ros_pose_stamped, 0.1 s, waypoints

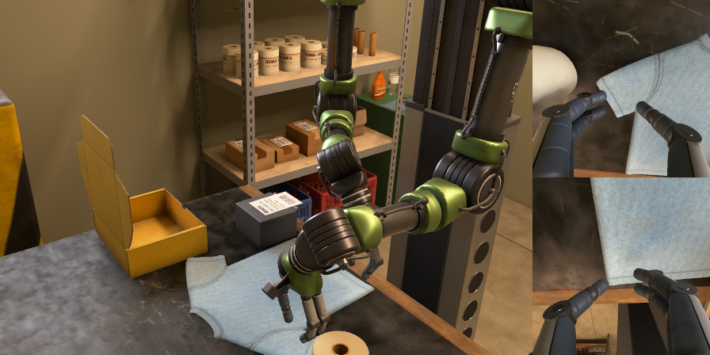R 288 73 910, 0 0 -100, 0 -100 0, 34, tips 0 -26 145, 12 25 146, -12 25 146. L 505 137 912, 0 0 -100, 0 -100 0, 40, tips 0 29 145, 12 -28 146, -12 -28 146. Base. Camera 1047 750 1612, -54 -71 -44, -80 61 0
right_pose: {position: {x: 0.2880, y: 0.0725, z: 0.9099}, orientation: {x: 1.000, y: 0.001, z: -0.002, w: 0.002}}
right_gripper: {position: 0.0340}
right_thumb: {thumb_x: 0.0000, thumb_y: -0.0260, thumb_z: 0.1449}
right_index: {index_x: 0.0115, index_y: 0.0251, index_z: 0.1462}
right_middle: {middle_x: -0.0115, middle_y: 0.0251, middle_z: 0.1462}
left_pose: {position: {x: 0.5047, y: 0.1370, z: 0.9119}, orientation: {x: 1.000, y: 0.000, z: -0.001, w: 0.001}}
left_gripper: {position: 0.0404}
left_thumb: {thumb_x: 0.0000, thumb_y: 0.0293, thumb_z: 0.1453}
left_index: {index_x: 0.0115, index_y: -0.0282, index_z: 0.1464}
left_middle: {middle_x: -0.0115, middle_y: -0.0282, middle_z: 0.1464}
base: {forward: 0.0000, left: 0.0000, turn_left: 0.000}

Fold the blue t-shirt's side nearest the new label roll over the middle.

right_pose: {position: {x: 0.2890, y: 0.0737, z: 0.8842}, orientation: {x: 1.000, y: 0.005, z: 0.004, w: 0.001}}
right_gripper: {position: 0.0284}
right_thumb: {thumb_x: 0.0000, thumb_y: -0.0210, thumb_z: 0.1439}
right_index: {index_x: 0.0115, index_y: 0.0212, index_z: 0.1452}
right_middle: {middle_x: -0.0115, middle_y: 0.0211, middle_z: 0.1452}
left_pose: {position: {x: 0.5056, y: 0.1365, z: 0.8838}, orientation: {x: 1.000, y: -0.003, z: 0.004, w: -0.006}}
left_gripper: {position: 0.0406}
left_thumb: {thumb_x: 0.0000, thumb_y: 0.0289, thumb_z: 0.1459}
left_index: {index_x: 0.0115, index_y: -0.0279, index_z: 0.1463}
left_middle: {middle_x: -0.0115, middle_y: -0.0279, middle_z: 0.1463}
base: {forward: -0.0001, left: 0.0006, turn_left: 0.000}
